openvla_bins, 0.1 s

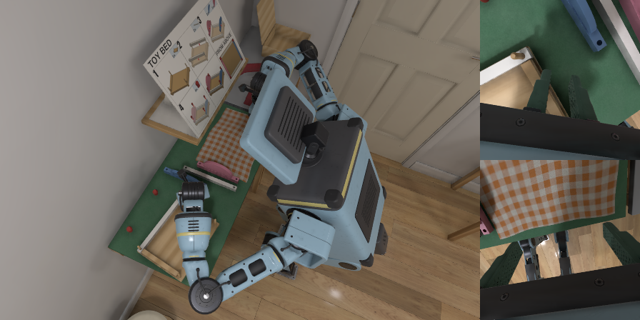R 69 -168 1259, -6 50 86, 40 -78 48, 110. L -183 148 1179, -15 20 97, 95 -25 20, 25. Base. Camera 1965, 6 -50 -86

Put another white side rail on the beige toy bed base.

128 128 128 128 128 128 255 136 124 133 124 122 115 59 128 128 128
